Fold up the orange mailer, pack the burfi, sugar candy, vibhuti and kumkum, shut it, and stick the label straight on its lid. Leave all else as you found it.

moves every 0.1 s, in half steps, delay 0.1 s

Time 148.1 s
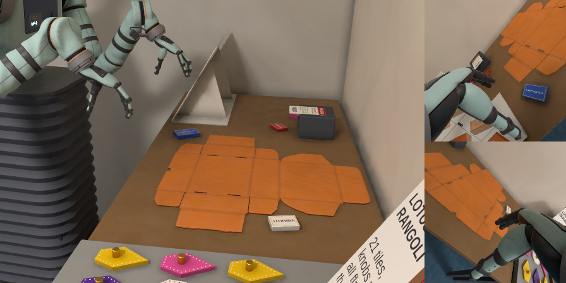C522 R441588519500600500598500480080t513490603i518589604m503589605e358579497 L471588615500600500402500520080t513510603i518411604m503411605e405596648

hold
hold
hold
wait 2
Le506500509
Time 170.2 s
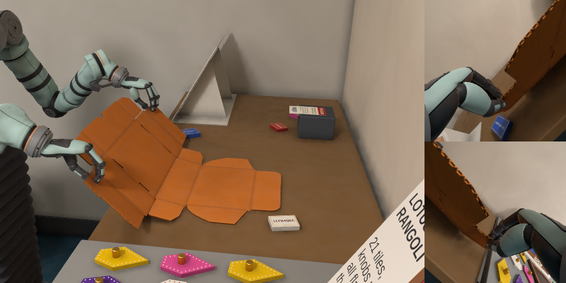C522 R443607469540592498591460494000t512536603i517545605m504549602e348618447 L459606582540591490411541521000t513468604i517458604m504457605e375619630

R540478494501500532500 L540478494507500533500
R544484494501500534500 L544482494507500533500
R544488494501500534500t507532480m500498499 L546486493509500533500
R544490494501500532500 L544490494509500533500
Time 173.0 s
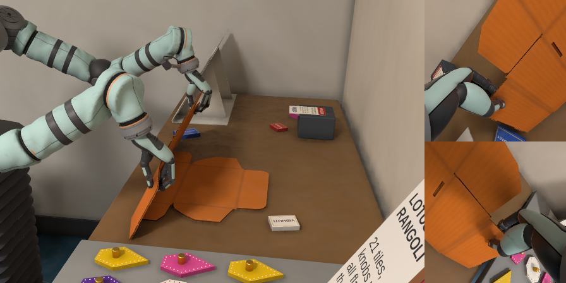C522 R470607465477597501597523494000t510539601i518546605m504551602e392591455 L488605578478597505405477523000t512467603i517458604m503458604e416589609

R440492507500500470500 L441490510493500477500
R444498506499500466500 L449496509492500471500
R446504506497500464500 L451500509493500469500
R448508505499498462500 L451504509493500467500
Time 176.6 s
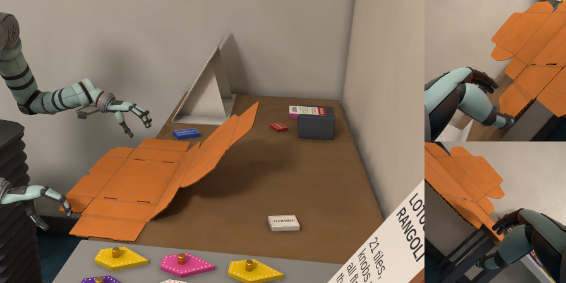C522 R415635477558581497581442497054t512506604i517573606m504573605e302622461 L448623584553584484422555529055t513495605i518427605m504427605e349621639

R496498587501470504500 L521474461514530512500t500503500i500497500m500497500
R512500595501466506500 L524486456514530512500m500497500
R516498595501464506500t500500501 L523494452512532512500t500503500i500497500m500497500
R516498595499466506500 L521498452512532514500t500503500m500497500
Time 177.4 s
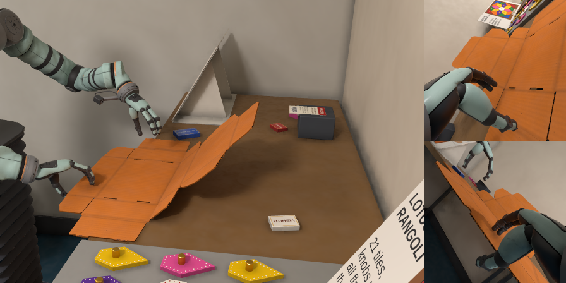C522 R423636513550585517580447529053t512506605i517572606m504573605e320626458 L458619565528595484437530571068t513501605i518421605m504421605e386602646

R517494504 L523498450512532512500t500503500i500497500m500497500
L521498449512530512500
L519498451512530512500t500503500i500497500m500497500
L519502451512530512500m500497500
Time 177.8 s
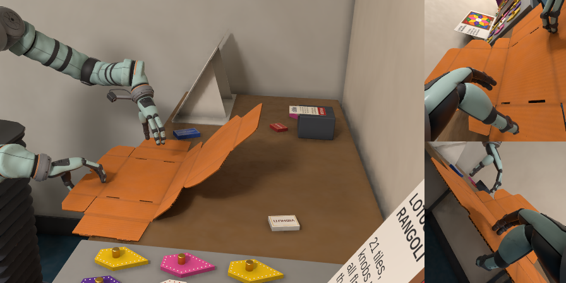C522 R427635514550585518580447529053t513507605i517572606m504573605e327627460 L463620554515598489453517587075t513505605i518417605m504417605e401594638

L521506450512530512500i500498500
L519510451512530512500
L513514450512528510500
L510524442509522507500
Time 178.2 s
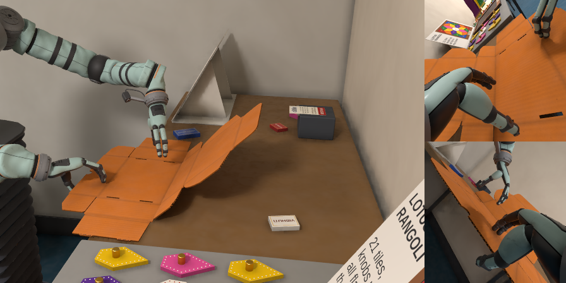C522 R427635514550585518580447529053t513507605i517572606m504573605e327627460 L467623544503600496474505596079t512506605i518415605m504415605e412588624

L510536440507514503500
L505542461
R498492500500500502500t500503500i500499500m500497500 L500542488500500500500
R502468502496500513500t500504500m500499500 L498526500
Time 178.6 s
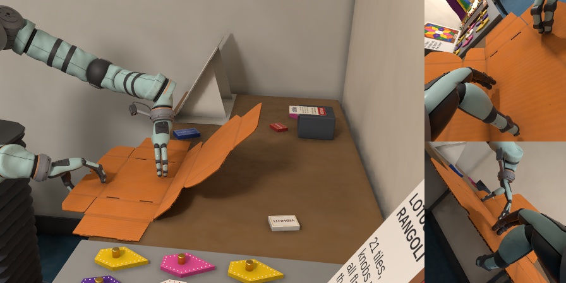C522 R427635514550585518580447529053t513507605i517572606m504572605e327627460 L469631534500600500483500599079t513506605i518415605m504415605e416588609

R508442501491500523500t501515499i500492500m500495500
R520438499488500530500t502527495i500484498m500492498e598494508
R534446495487500534500t502530493i500483497m500491498 Lt501500500
R546458495487500536500t502531490i500484496m500492498
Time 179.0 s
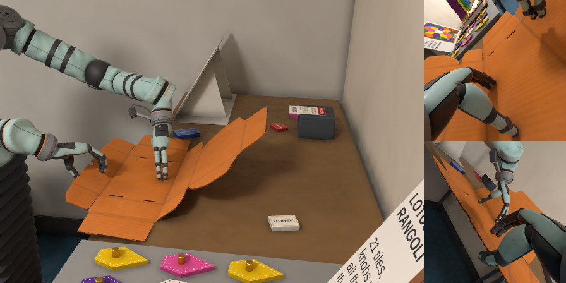C522 R429625513534593512588464532031t514519603i517560605m504565604e339626460 L469632533500600500483500598080t510507604i518415605m503415605e416589608

R554468496487500536500t501517495i500495499m500497500 Lt503499500
R558482494485500536500t500515495i500492498m500490499 Lt504499501
R559494491487500534500t498486504i500508503m500501502 L497512505m502501501
R561508489491500522500t498486504m500500502
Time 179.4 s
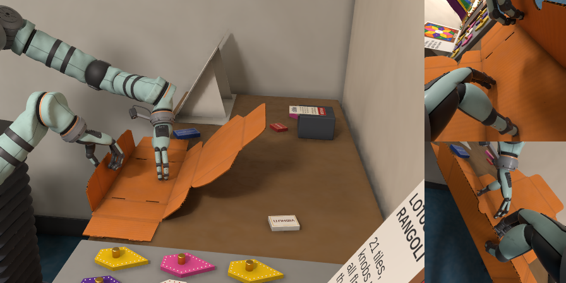C522 R440621511508600503594492534007t515533601i517549602m504557603e362621466 L469632534500600499482501598080t511506604i518414605m502413604e416589608

R557520490495500509500t498485504 Lt503500500
R537520491t496494501 Lm503504502
R521516493500500500500 Lt503501500
R513514494t495504500 Lm503505502
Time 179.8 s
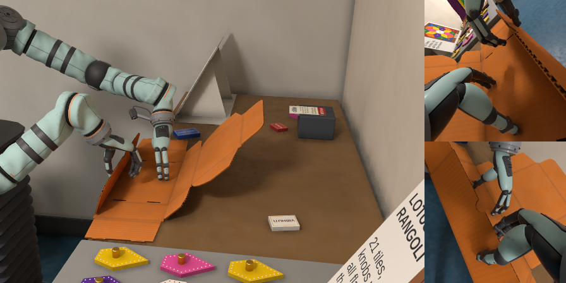C522 R449625510500600500594500534034t515511605i517559605m504559605e372616468 L469632534501600499482501598080t513506604i518414605m502412605e416589608

R512512496t495507499 Lt502501500m503506501
R508510497t495509499 Lm503506501
Rt495510499 Lm503507501
Rt495510499
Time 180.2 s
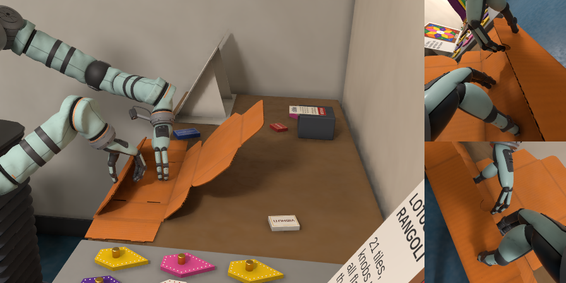C522 R451627509500600500594500534033t514513605i517559605m504559605e373615468 L469632534501600498482502598080t514507604i518414605m503413605e415589609

Rt495511499 Lt501500500
Rt496511498 Lm503507501
Rt496511498
R500498498t496511498 Lt501500500
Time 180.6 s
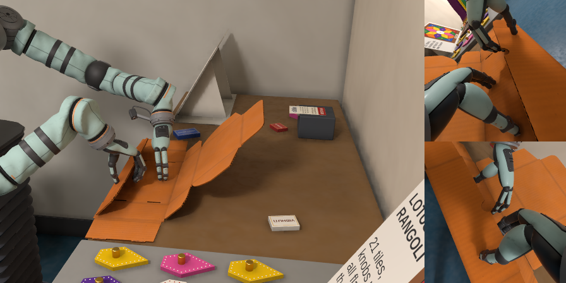C522 R451627509500600500594500534029t512516605i517559605m504559605e373615468 L469632534501600498482502598080t513507604i518414605m504414605e415589609

R484484500t497511498 Lm502507502
R466466505t498509498i500502500m500502500 Lt501500500m501507502
R453464509501500494500t499505498i500503500m500503500 Lt500499500
R447472512504500487500t500504499i500501500m500501500
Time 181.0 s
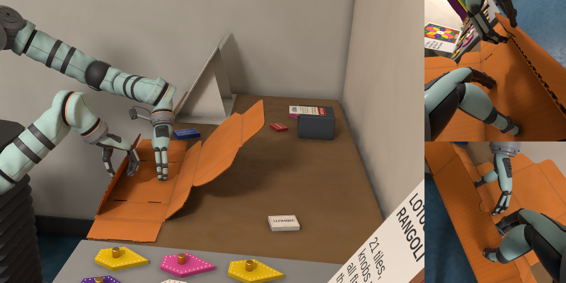C522 R446623510501600500594499534024t510523604i517560605m504560605e372616467 L469632533500600498482502598080t514507604i518414605m505415605e415589609

R447486512507500479500t500497500i500504500m500504500
R449494509510500474500t501494500 Lm500506501
R458464506508500483500t502491501
R474426504503500493500t502493501 Lt500499500
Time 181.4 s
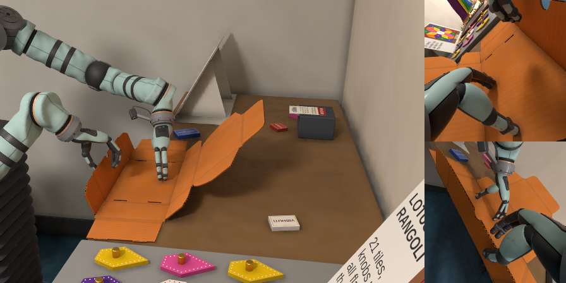C522 R435619512517598506593482533030t510521603i517564605m504564605e360622465 L469632533501600498482502598080t513507604i518414605m504415605e415589609

R488436504t502495501
L497508505504500501500
R498492500 L497508505m500506501
hold
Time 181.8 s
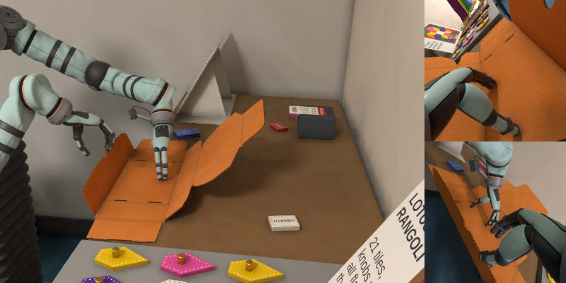C522 R433609513518598507592481533036t513515605i517564605m504564605e363621467 L469632533501600498483502598079t513507604i518414605m504415605e415589609

Lt500499500
R500498498
R492498471509504507500 Lt500498500
R482498432522508513500i500499500m500499500
R479496412527512516500 Lt500497500
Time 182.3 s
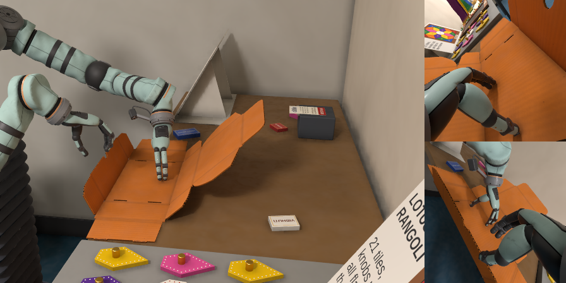C522 R432609510516598509593482532037t513515605i517564605m504564605e362621466 L469632533501600498483502598079t513506604i518414605m504415605e415589609

R479496408527512518500t500501500 Lt500496501m500506502
R477500408529512518500e461496453
R477502410529514518500e458496458
R475510413527514518500e456494460
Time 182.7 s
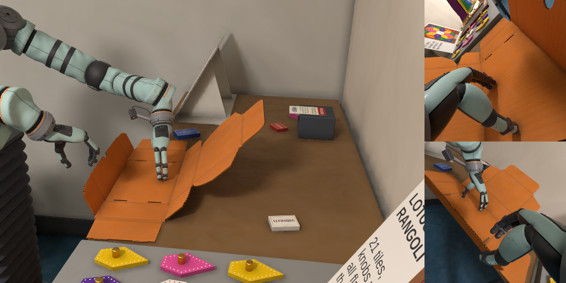C522 R427609491505595529597488520035t513515605i517563605m504563605e353621455 L469632533501600498483502598077t513504604i518414605m504415605e415589609

R474522417527512518500e453496466 Lm500506501
R475548439520508515500m500499500e449512499
R477572469512506510500t500501500i500499500e450526533
R490570518505504505500
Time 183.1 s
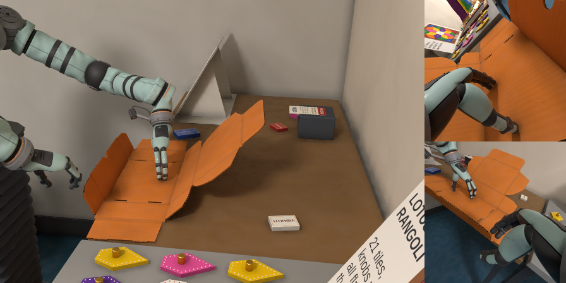C522 R422615474497588548599498510035t513515605i517563605m504563605e342622450 L469632533501600498483502598076t513504604i518414605m503415605e415589609

R507548562 Lm500505501
R530518554506500499500
R552494523514500498500e548498521
R558486512522498497500e555494516 Lt501499500
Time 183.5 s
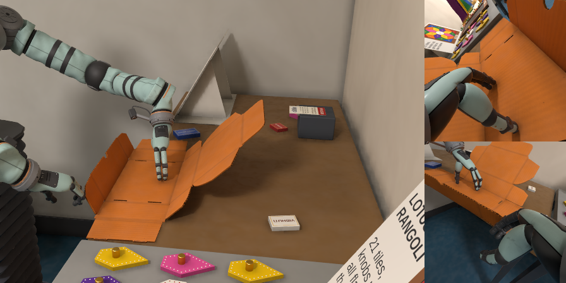C522 R423626481496585552600500509033t513516605i517562605m504562605e339626461 L469632533501600498483502598076t513503604i518414605m503415605e415589609

R555486520528498496500
R540492539530500498500e524498515 Lm500504501
R520498558530500498500e503504518
R507502566526500496500e490508518 Lm500504501
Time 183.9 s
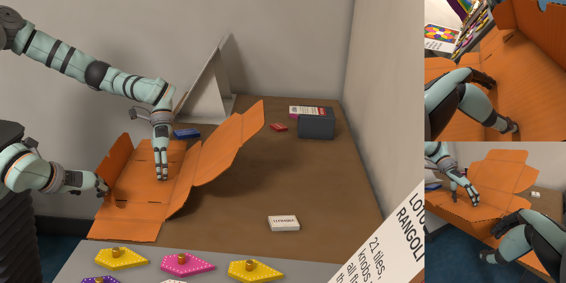C522 R435623487496573568599497510033t513516605i517562605m504562605e348625464 L469632533501600498483502599076t513504604i518414605m503415605e415589609

R503504566522500497500t500502500i501499500m500498500e487506510
R507504549514500498500t500505500i501496500m500495500e497502507
R514504526 Lm501503501
R516502514t500505500i500501500m500495500
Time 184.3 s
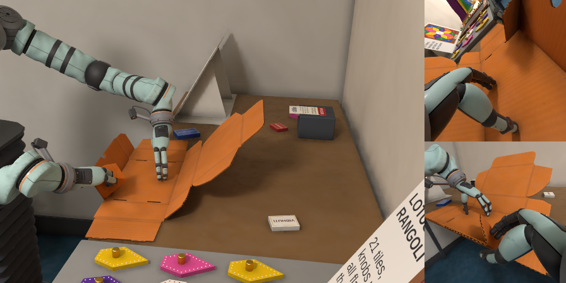C522 R437624500497562579599493509029t513518605i518560605m504560605e347626466 L469632533501600498483502599075t513503604i518414605m503416605e415589609

R518500510t500499500m500495500e515494494 Lm500503501
R518500510m500495500e516492486 Lm500502501
R516500510t501512497i500492499m500498499e515494490
R511500507t503529490i499482495m500495497e511496494
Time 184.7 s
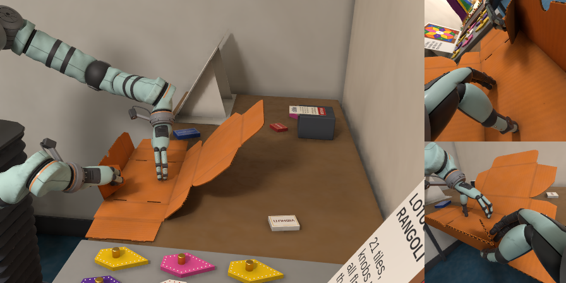C522 R440625502497561579599493509026t513518605i518561605m504554605e350625465 L469632533501600499483502598075t513503604i518414605m504416605e415589609

Rt505540480i499475490m500491495
Rt504533482m500490495
R500496502t504525486i500482492m500492497 Lm501502501
Ri502481491 Lm501501501
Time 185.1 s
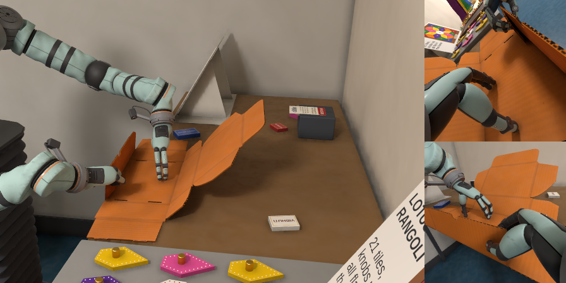C522 R442625503497561579599493509001t513535601i515550603m503547601e351625465 L469632533501600499483501598075t513503604i518414605m503415605e415589609

Rt504526486i500480491m501493498
Rt503529484i497480491m501493498
Rt503529483i500480490
Rt503530483i499479490m500492497
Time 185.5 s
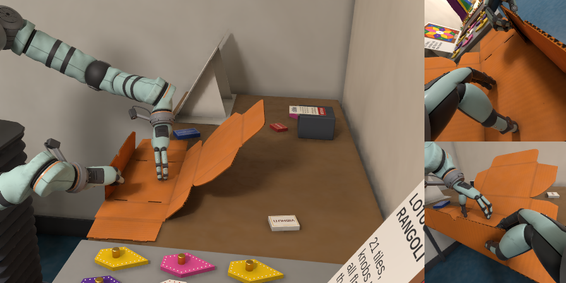C522 R442625502498561579599493508001t514533602i518548603m504546602e351625465 L469632533501600499483501598075t513503604i518414605m503416605e415589609

hold
Rm500491496 Lm501500501
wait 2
L497498505
L497488505m502499501
R493496505500500500500 L494488503t500502500
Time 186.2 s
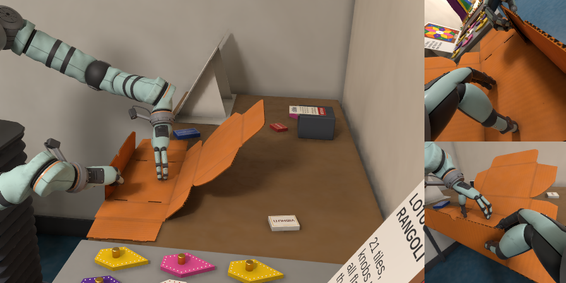C522 R442625503498561579599493508001t514533603i518548604m503545603e351625465 L469632534500600499483501598075t513503604i518414605m503415605e415589609

R482496505500502500500t501528484i499481490m501492495 L492492501t499503500m500499500
R479498505500504500500t500521490i499486494m501494496 L488494502500498500500t499503500m499500499
R479498507500504500500i499487494 L488496502
R479498507500504500500t500520490 L490498503500498500500t500501500
